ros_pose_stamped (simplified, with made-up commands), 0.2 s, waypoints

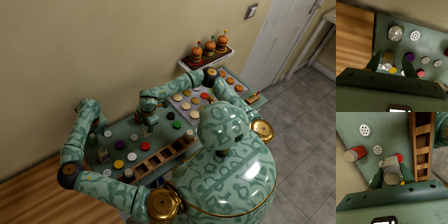R 454 17 147, 1 0 -100, -100 1 -1, 45. L 556 234 122, -2 0 -100, 1 -100 0, 56. Base. Camera -96 442 1144, 44 -44 -78, -62 -78 9
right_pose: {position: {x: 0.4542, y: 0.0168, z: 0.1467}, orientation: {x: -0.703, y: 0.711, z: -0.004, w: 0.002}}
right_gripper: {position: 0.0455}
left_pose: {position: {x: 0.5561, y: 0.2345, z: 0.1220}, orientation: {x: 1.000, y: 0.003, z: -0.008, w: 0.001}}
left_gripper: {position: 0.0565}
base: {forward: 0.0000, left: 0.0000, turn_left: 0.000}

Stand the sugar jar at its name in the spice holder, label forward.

right_pose: {position: {x: 0.4082, y: 0.0595, z: 0.1301}, orientation: {x: -0.704, y: 0.711, z: -0.001, w: 0.002}}
right_gripper: {position: 0.0385}
left_pose: {position: {x: 0.5973, y: 0.2395, z: 0.1153}, orientation: {x: 1.000, y: 0.007, z: 0.001, w: 0.000}}
base: {forward: 0.0001, left: 0.0001, turn_left: 0.000}
